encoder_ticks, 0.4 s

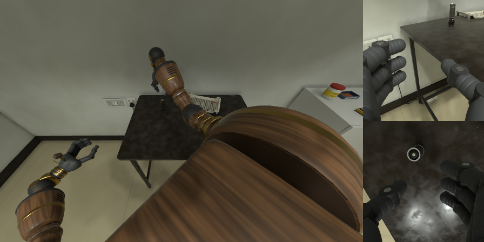R joints 51 23 71 11 -114 138, 678 -460 208, 14 -13 -98, -86 -50 -6, 42, tips 0 -30 145, 23 29 146, 0 29 147, -23 29 146. L joints 35 1 44 93 -73 -20, 705 31 87, 31 -95 -2, -94 -30 -15, 44, tips 0 32 145, 23 -30 147, 0 -30 147, -23 -30 147. Torso joints 683. Camera 106 -57 671, 47 -48 -74, -71 -70 0
2628,2307,2854,2168,756,3624,42,0,-30,145,23,29,146,0,29,147,-23,29,146,2449,2065,2548,3110,1216,1825,44,0,32,145,23,-30,147,0,-30,147,-23,-30,147,683

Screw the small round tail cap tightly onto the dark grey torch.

done
